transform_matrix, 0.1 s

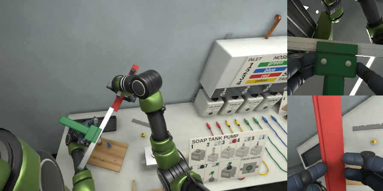R 500 220 1232, 38 29 -88, -3 -95 -32, 20, tips 0 -19 130, 12 18 131, -12 18 131. L 323 297 1169, -37 -64 67, 92 -17 35, 53, tips 0 36 145, 12 -34 146, -12 -34 146. Base. Camera 111 22 1689, 66 16 -73, 24 -97 0
right matrix: 0.926 -0.034 0.377 0.500 -0.152 -0.945 0.289 0.220 0.346 -0.324 -0.880 1.232; gripper: 0.020; thumb: 0.000 -0.019 0.130; index: 0.012 0.018 0.131; middle: -0.012 0.018 0.131
left matrix: 0.108 0.922 -0.372 0.323 -0.745 -0.173 -0.645 0.297 -0.659 0.347 0.668 1.169; gripper: 0.053; thumb: 0.000 0.036 0.145; index: 0.012 -0.034 0.146; middle: -0.012 -0.034 0.146
base: 0.000 0.000 0.000

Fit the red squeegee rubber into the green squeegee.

right matrix: 0.924 -0.037 0.381 0.491 -0.156 -0.945 0.287 0.222 0.350 -0.325 -0.879 1.229; gripper: 0.006; thumb: 0.000 -0.011 0.126; index: 0.012 0.013 0.129; middle: -0.012 0.013 0.129
left matrix: 0.108 0.922 -0.372 0.323 -0.744 -0.173 -0.645 0.297 -0.659 0.347 0.667 1.170; gripper: 0.038; thumb: 0.000 0.001 0.134; index: 0.012 -0.007 0.137; middle: -0.012 -0.006 0.137
